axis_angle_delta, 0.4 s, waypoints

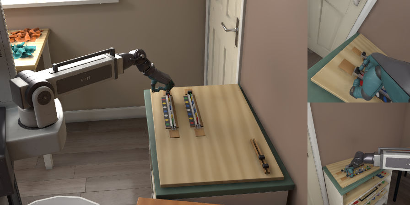R 623 192 823, 2 4 -100, 97 -24 1, 15, tips 17 25 104, 16 73 110, 6 36 86, -9 31 78, -19 32 70. Base. Camera 101 -1509 1793, 23 84 -50, 96 -29 -3

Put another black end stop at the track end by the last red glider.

position: 0.0 0.0 0.3; rotation: -0.04 1.00 0.05 0.1; gripper: 1.4; thumb: -0.1 0.0 0.0; index: 0.1 -0.2 -0.4; middle: 0.0 0.0 0.0; ring: 0.0 0.0 -0.1; little: 0.1 0.0 0.0
base: 0.0 0.0 0.0
